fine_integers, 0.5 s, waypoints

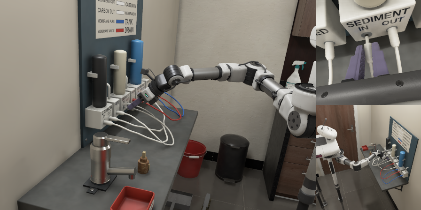R 865 -166 111, 74 -3 -68, -5 -100 -1, 13. Camera 569 839 466, 17 -93 -31, -98 -20 7
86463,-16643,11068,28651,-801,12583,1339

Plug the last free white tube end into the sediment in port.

87665,-16752,10882,28634,-807,12601,6
